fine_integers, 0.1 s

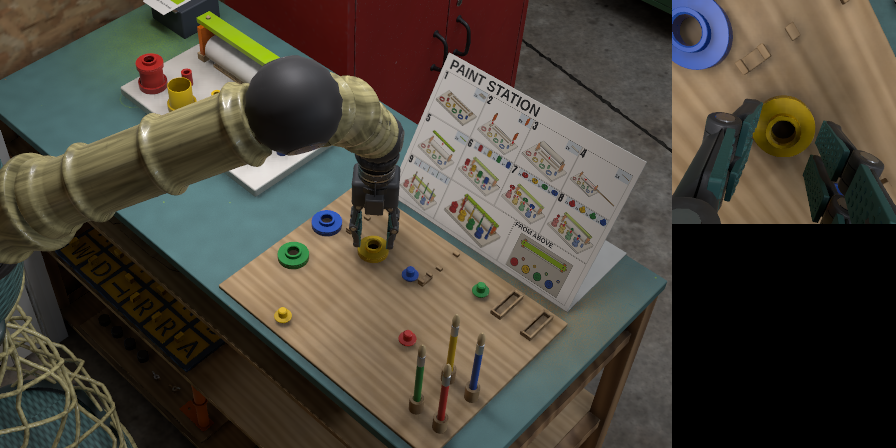R 698 -377 62, 0 0 -100, 69 -72 0, 46. Base. Camera -153 -1259 1407, 44 51 -73, 76 -65 0
69824,-37713,6209,29108,11758,-73,4615,0,0,0

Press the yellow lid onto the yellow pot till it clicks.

69846,-37765,4459,29152,11775,49,4616,-1,4,-2
